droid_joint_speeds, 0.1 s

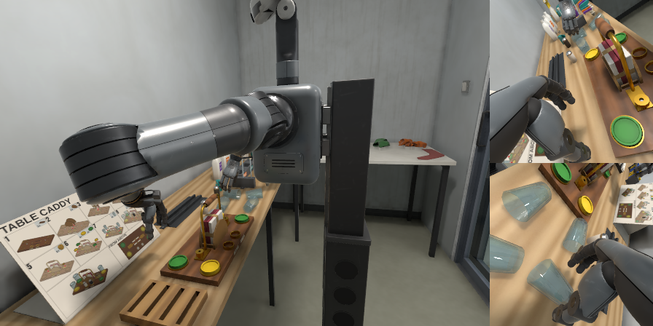R joints -20 85 -9 115 93 -43 -78, 416 -430 80, 27 -27 -93, 15 96 -24, 70, tips 17 4 124, 28 90 125, 6 90 125, -16 90 121. L joints 51 79 -70 126 92 -38 -25, 459 140 151, -2 -1 -100, -24 97 0, 72, tips 17 -2 123, 28 -90 125, 6 -91 124, -13 -40 66. Torso joints 738. Base. Camera -45 722 545, 30 -91 -27, -95 -29 -6

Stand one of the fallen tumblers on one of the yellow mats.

[0.15, -0.17, -0.19, -0.16, -0.06, -0.04, -0.18, 0.27, 0.000, 0.000, 0.000, 0.000, 0.000, 0.000, 0.000, 0.000, 0.000, 0.000, 0.000, 0.000, 0.00, -0.01, 0.00, -0.01, 0.00, 0.00, 0.00, 0.24, 0.000, 0.000, 0.000, 0.000, 0.000, 0.000, 0.000, 0.000, 0.000, 0.000, 0.000, 0.000, 0.000, 0.000, 0.000, 0.00]
